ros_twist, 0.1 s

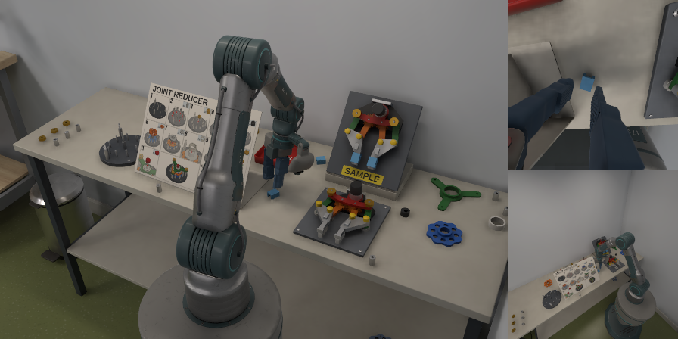R 457 169 908, -17 4 -98, -24 -97 0, 33. Base. Camera -533 -677 1911, 59 56 -59, 66 -75 -5

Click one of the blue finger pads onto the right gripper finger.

twist: {linear: {x: 0.003, y: 0.002, z: -0.083}, angular: {x: 0.00, y: 0.00, z: 0.00}}
gripper: {position: 0.033}
cmd_vel: {linear: {x: 0.000, y: 0.000}, angular: {z: 0.00}}
